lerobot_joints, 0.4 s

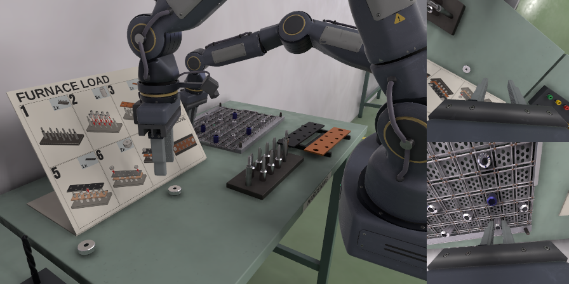R joints 1 77 12 33 -36 62 18, 732 -176 30, 21 -1 -98, 9 100 1, 16. L joints -21 30 -38 100 -2 51 12, 459 291 146, 0 0 -100, -40 92 0, 44. Torso joints 572. Base. Camera 100 716 418, 47 -79 -39, -86 -51 -1
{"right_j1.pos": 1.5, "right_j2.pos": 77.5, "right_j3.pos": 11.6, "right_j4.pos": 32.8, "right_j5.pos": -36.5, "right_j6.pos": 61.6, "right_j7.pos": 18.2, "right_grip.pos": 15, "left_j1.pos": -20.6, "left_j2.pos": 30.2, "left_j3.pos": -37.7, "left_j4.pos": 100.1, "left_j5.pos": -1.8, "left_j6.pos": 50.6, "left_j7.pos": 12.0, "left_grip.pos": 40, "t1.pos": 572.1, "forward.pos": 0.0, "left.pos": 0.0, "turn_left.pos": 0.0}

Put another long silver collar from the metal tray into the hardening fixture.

{"right_j1.pos": 1.3, "right_j2.pos": 74.6, "right_j3.pos": 13.7, "right_j4.pos": 34.3, "right_j5.pos": -38.2, "right_j6.pos": 63.7, "right_j7.pos": 18.9, "right_grip.pos": 0, "left_j1.pos": -20.6, "left_j2.pos": 30.2, "left_j3.pos": -37.7, "left_j4.pos": 100.2, "left_j5.pos": -1.8, "left_j6.pos": 50.5, "left_j7.pos": 12.0, "left_grip.pos": 40, "t1.pos": 572.9, "forward.pos": 0.0, "left.pos": -0.1, "turn_left.pos": 0.0}
